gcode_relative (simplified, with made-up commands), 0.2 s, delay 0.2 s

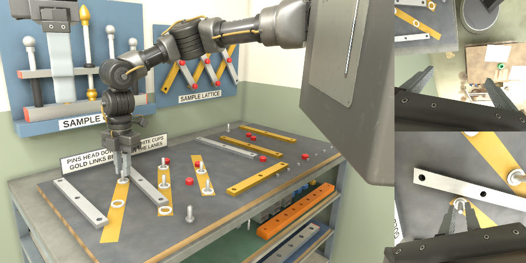R 590 -307 57, 0 0 -100, -94 34 0, 21. L 483 108 376, 0 0 -100, -54 84 0, 110. Camera 265 456 433, 13 -95 -30, -99 -14 1

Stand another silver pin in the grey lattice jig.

T1 G91 G1 X-20.1 Y-38.4 Z11.2 A-1.9 B0.5 C4.8 S25.5
